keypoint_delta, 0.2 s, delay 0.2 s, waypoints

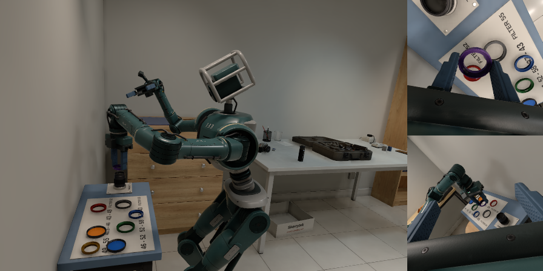R -319 123 1372, -25 14 -96, -88 39 29, 110. L -306 381 1011, 1 100 -1, 80 -1 -60, 46. Base. Camera 524, 2 23 97, 100 -7 0

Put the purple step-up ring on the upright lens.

R500500500 L479513583506502545489500455 B500500500
